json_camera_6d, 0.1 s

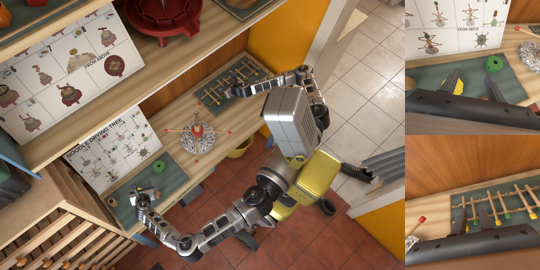R 117 -271 1626, -49 -23 84, 76 -59 28, 26. L -292 244 1401, -18 -38 91, 97 -24 10, 56. Base. Camera 1471, -2 -44 -90
{"right": {"position": [0.117, -0.271, 1.626], "rotation": [-0.435, -0.772, -0.463, 0.756, -0.593, 0.278], "gripper": 0.026}, "left": {"position": [-0.292, 0.244, 1.401], "rotation": [-0.182, -0.895, -0.408, 0.966, -0.240, 0.096], "gripper": 0.056}, "base": [0.000, 0.000, 0.000]}

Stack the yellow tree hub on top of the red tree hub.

{"right": {"position": [0.117, -0.271, 1.626], "rotation": [-0.435, -0.772, -0.463, 0.756, -0.593, 0.278], "gripper": 0.026}, "left": {"position": [-0.307, 0.293, 1.393], "rotation": [-0.229, -0.881, -0.414, 0.943, -0.306, 0.129], "gripper": 0.077}, "base": [0.000, 0.000, 0.000]}
